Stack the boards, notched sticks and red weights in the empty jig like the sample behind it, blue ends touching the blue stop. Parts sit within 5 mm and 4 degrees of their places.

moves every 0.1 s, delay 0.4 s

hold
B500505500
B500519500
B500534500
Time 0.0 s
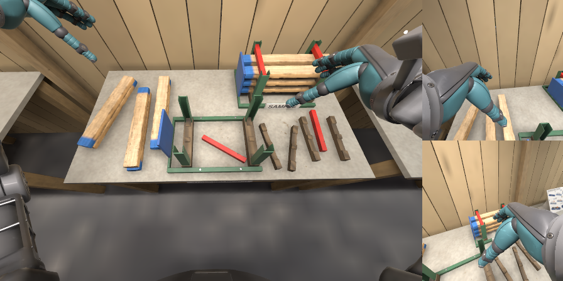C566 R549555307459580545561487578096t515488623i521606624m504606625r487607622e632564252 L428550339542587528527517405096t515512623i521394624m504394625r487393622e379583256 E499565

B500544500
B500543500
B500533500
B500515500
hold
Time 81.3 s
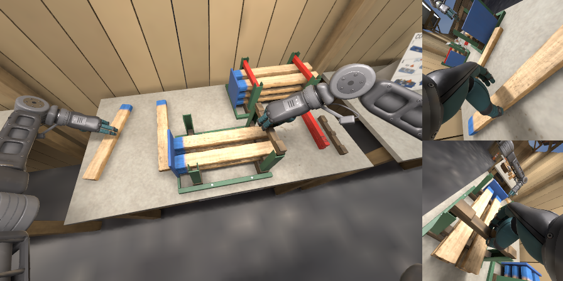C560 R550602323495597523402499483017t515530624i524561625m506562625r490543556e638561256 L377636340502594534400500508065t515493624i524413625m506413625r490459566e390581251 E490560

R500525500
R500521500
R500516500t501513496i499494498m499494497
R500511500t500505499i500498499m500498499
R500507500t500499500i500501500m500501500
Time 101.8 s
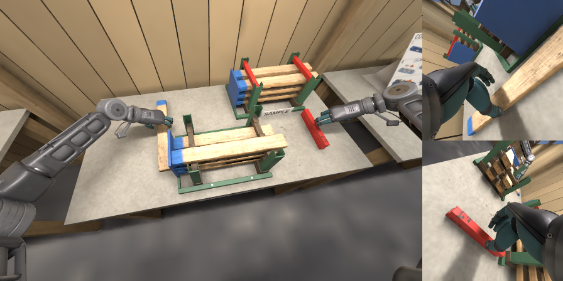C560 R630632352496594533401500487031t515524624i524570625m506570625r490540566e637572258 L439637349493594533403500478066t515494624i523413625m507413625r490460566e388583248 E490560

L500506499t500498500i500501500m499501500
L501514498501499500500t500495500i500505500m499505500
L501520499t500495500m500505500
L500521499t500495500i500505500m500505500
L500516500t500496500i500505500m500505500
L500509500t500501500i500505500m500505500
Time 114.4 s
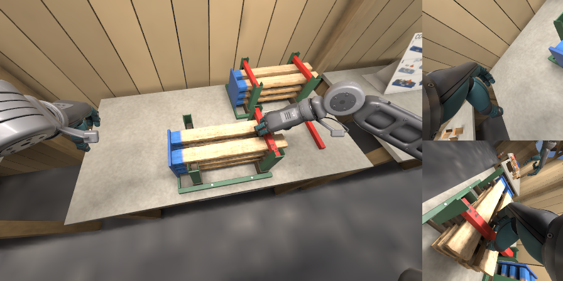C560 R551607323494594535402502478031t515524624i523570625m506570625r490541565e641567253 L419580300466594496518502402064t515493624i523414625m507414625r490459566e371551220 E490560

R552493518499503500500
R553500518
R553508518499502500500
R552513518499502500500
R550520517500503500500
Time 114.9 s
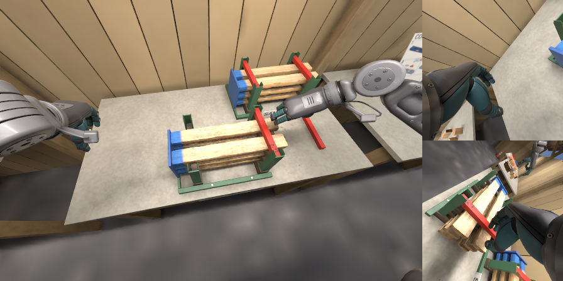C560 R567597329495594535402502480031t515524624i523570625m506570625r490540566e643566248 L419580300466594496518502402064t515493624i523414625m507414625r490459566e371551220 E490560

R547524517
R545530516500502500500
R543533515499502500500
R541536514
R540537514500502499500
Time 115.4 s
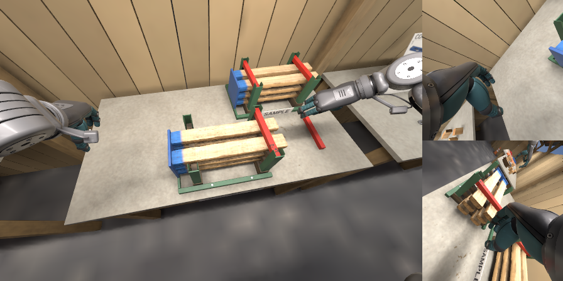C560 R594603339495594534401500484031t515524624i523570625m506570625r490540566e644568245 L419580300466594496518502402064t515493624i523414625m507414625r490459566e371551220 E490560

R540537514500502499500e494502514 Le500501500
R538536513500502500500
R532533512
R524533508500501499500
R513525504500501499500
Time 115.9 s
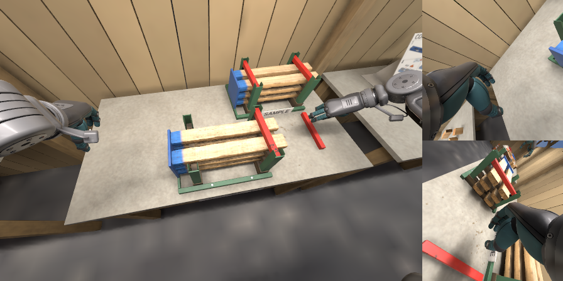C560 R616621347496594533401500487031t515524624i523570625m506570625r490540566e642570251 L419580300466594496518502402064t515493624i523414625m507414625r490459566e371551220 E490560

R505516502
R501507501
hold
hold
R500501500
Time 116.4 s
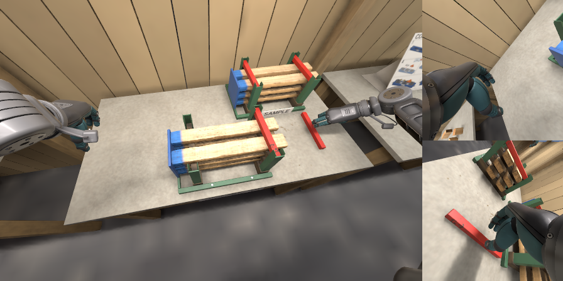C560 R629636352496594533401500489031t515524624i523570625m506570625r490540566e638572257 L419580300466594496518502402064t515493624i523414625m507414625r490459566e371551220 E490560

R499504501
R497508503499500500500t500505500i500495500m500495500
R497515503
R498521502t500505500i500495500m500495500
R500520500t500504500i500495500m500495500
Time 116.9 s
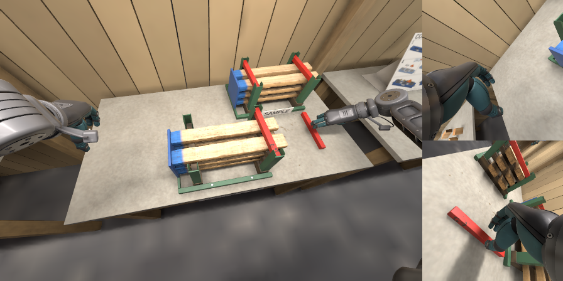C560 R629639352497594533401500489031t515524624i523570625m506570625r490540566e637573258 L419580300466594496518502402064t515493624i523414625m507414625r490459566e371551220 E490560

R500513500t500504500i500499500m500495500
R501506500t500501500i500498500m500499500
Rt501509497i499494498m500496497r500500499
R501501500t502519494i499490497m500491496r500500497
Rt503524491i498487495m499488494
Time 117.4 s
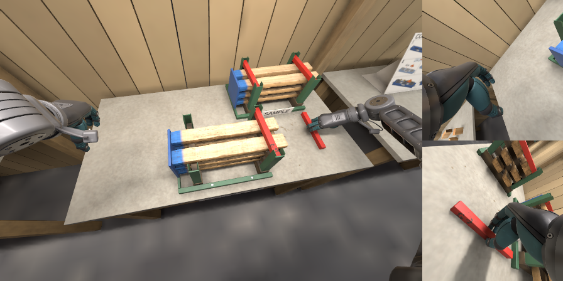C560 R628647353496595532401500489019t515529625i524564626m506564626r490540566e635576261 L419580300466594496518502402064t515493624i523414625m507414625r490459566e371551220 E490560

R501499500t502522492m499488495r500500497
R500495499t502523492i498486496m499487495r500500497
R498487499
R491474498t503523491r500501497
R481464498500499500500
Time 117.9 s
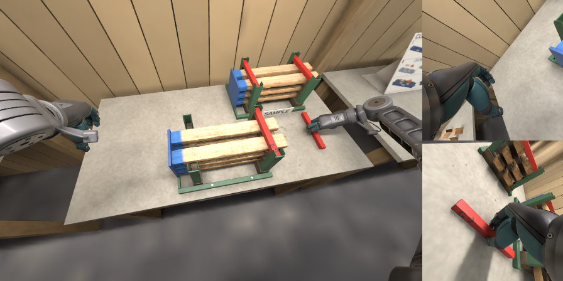C560 R628648353496595532401500489016t515532624i523563625m506563625r490540562e635576261 L419580300466594496518502402064t515493624i523414625m507414625r490459566e371551220 E490560

R469459494e512485481
R458461490t501524491i498487495m500489495r500501498e512486481
R453464487
R452467487499499501500
R453466488r500501499
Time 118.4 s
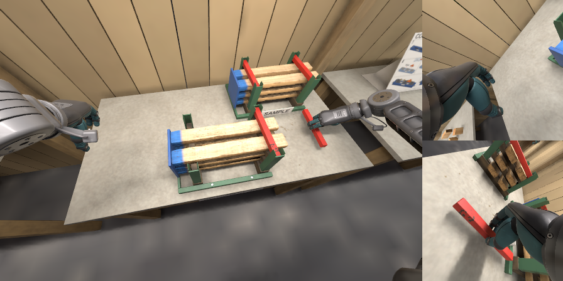C560 R620636351497595532401501488016t516531624i523563626m506562625r490541558e639572256 L419580300466594496518502402064t515493624i523414625m507414625r490459566e371551220 E490560

R453466489
R453466489499499500500
R453466488
R452465488
R452466488500499501500
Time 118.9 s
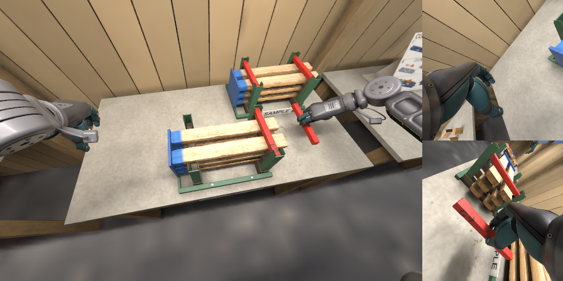C560 R596619344497595531401500488016t516531624i523562626m507562625r490543556e642569249 L419580300466594496518502402064t515493624i523414625m507414625r490459566e371551220 E490560

R452467488499499501500e494489510
R453467488
R453469488499499500500
R454475488
R455482489
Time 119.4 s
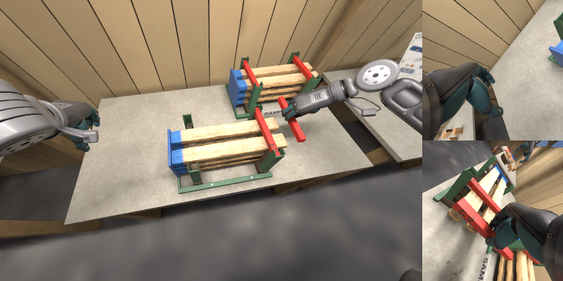C560 R571603336496596529401500486016t516531624i523562626m507562625r490543556e641565253 L419580300466594496518502402064t515493624i523414625m507414625r490459566e371551220 E490560

R458488489500499501500t500524491
R460494489
R462497490e488492515
R463499491499499500500e487491516
R463498491e485491517
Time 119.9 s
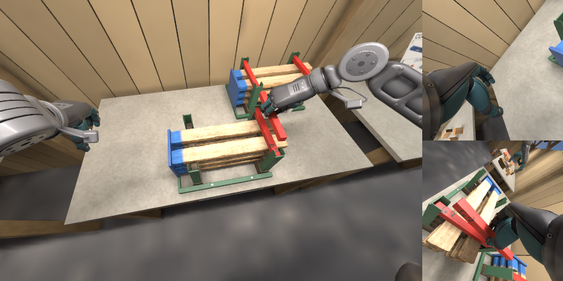C560 R547592330496596528401500485016t516531624i523562626m507562625r490543556e635561261 L419580300466594496518502402064t515493624i523414625m507414625r490459566e371551220 E490560

R463498491e484492517
R463498490e483493517
R463498490e482492517
R463498491500499500500e480493518
R463498491e479491517
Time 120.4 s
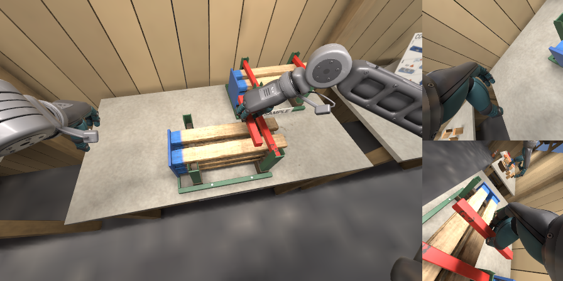C560 R527592324496596527401500484016t516531624i523562626m507562625r490543556e628557270 L419580300466594496518502402064t515493624i523414625m507414625r490459566e371551220 E490560

R463498490499499501500e477492517
R463499490e476491516
R464499491e473491516
R463498491500500500500e473491515
R463498490e472491514
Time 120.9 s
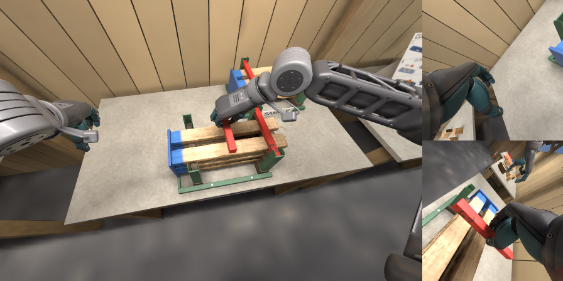C560 R508593318496596526401500483016t516531624i523562626m507562625r490543556e616553279 L419580300466594496518502402064t515493624i523414625m507414625r490459566e371551220 E490560

R463498490500499500500e471491513
R466498491e473492511
R474498493e478494508
R483498495e486497505
R492497498e493498502
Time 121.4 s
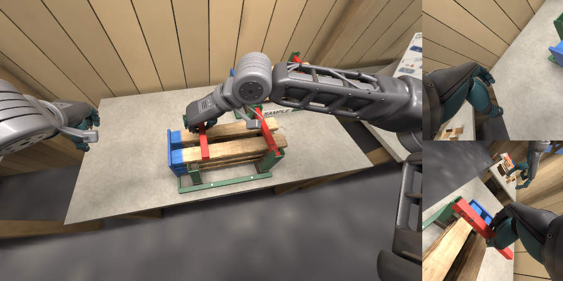C560 R489593313496597526402500482016t516531624i523562626m507562625r490543556e602549287 L419580300466594496518502402064t515493624i523414625m507414625r490459566e371551220 E490560

Re498498500
hold
hold
R502502497500498501500
R504507495501497501500
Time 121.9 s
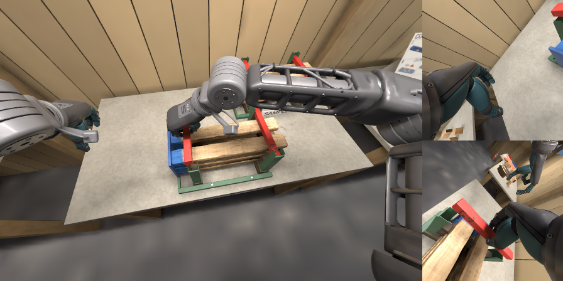C560 R481594310496597526402500482016t516531624i523562626m507562625r490543556e595547289 L419580300466594496518502402064t515493624i523414625m507414625r490459566e371551220 E490560

R504512496501498501500
R502514499
R500512502
R499508504
R499508503501500500500e499501501
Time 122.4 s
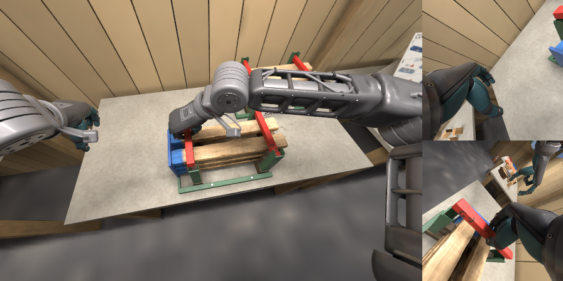C560 R482596309494596526402500479016t516531624i523562626m507562625r490543556e596548289 L419580300466594496518502402064t515493624i523414625m507414625r490459566e371551220 E490560

R500510501502499500500
R500512500505500500500
R500514500507500501500t499518494i499491497m499491496
R500511500506500501500t499506498i500497499m500497499
R500506501t500499500i500501500m500501500
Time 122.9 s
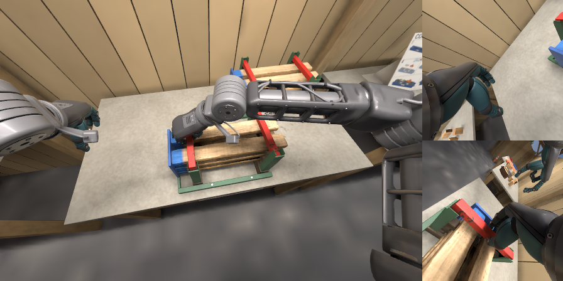C560 R482604310493596527402499479016t516531624i523562626m507562625r490543556e597552290 L419580300466594496518502402064t515493624i523414625m507414625r490459566e371551220 E490560

R500503501t500497500i500503500m500503500e501497499
Rt500496500i499505500m500505500
Rt499494500i500507500m500507500r500498504
Rt499496500i500504500m500505500r500499505
Rm499502500r500499505
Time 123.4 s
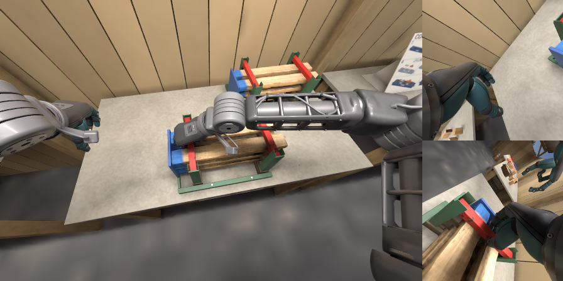C560 R482609310492594534402499479021t516528624i524564626m507564625r490543556e597552290 L419580300466594496518502402064t515493624i523414625m507414625r490459566e371551220 E490560

Rr500499505
R500497500r500499504
R501492500r500499503
R504482499
R508472497t500501500
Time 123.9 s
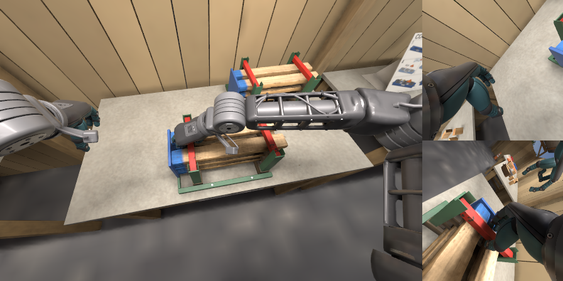C560 R482609310492594534402500479032t515523624i523570626m506570625r490541563e597552290 L419580300466594496518502402064t515493624i523414625m507414625r490459566e371551220 E490560

R516464494r500500501
R526459491e525488484
R533457488e531490480
R535457487e531491478
R532461488499500500500e527493479
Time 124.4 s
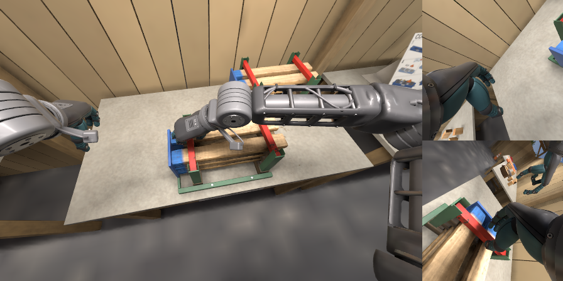C560 R485598308492594534402500479031t515524624i523570626m506570625r490540566e601549287 L419580300466594496518502402064t515493624i523414625m507414625r490459566e371551220 E490560

R528465490
R522473492
R515482494
R508491497
hold
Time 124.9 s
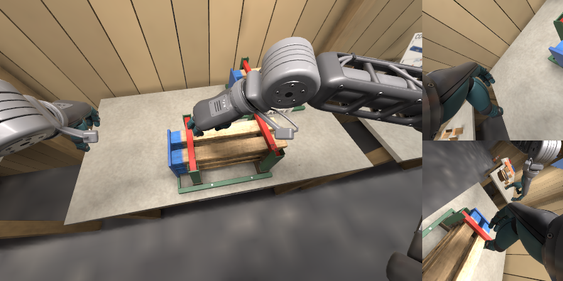C560 R501579303492594534402499479031t515524624i523570626m506570625r490540566e614545278 L419580300466594496518502402064t515493624i523414625m507414625r490459566e371551220 E490560

hold
R500500500
hold
hold
hold
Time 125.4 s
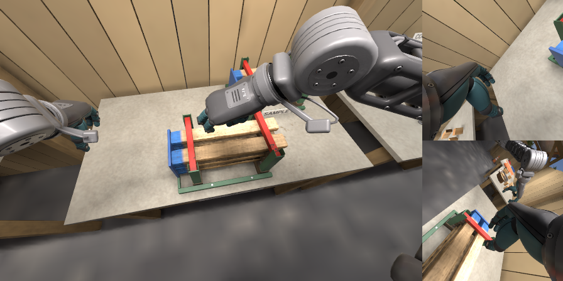C560 R506572301492594534402500479031t515524624i523570626m506570625r490540566e619544274 L419580300466594496518502402064t515493624i523414625m507414625r490459566e371551220 E490560

hold
hold
hold
hold
hold
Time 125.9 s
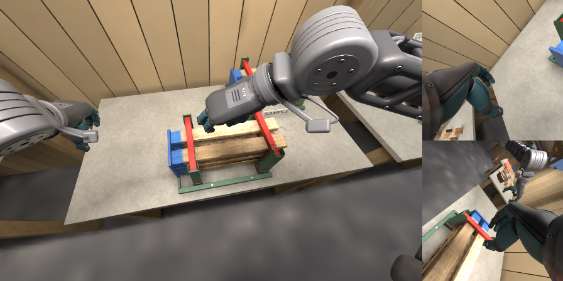C560 R506572301492594534402500479031t515524624i523570626m506570625r490540566e619544274 L419580300466594496518502402064t515493624i523414625m507414625r490459566e371551220 E490560

hold
hold
hold
hold
hold
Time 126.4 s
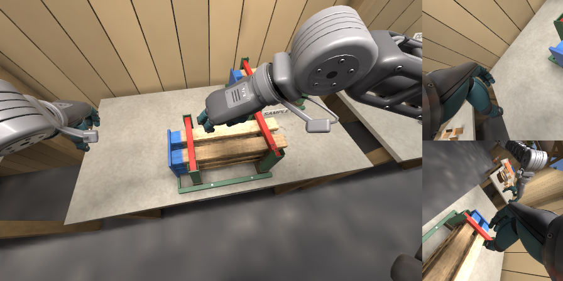C560 R506572301492594534402500479031t515524624i523570626m506570625r490540566e619544274 L419580300466594496518502402064t515493624i523414625m507414625r490459566e371551220 E490560

done
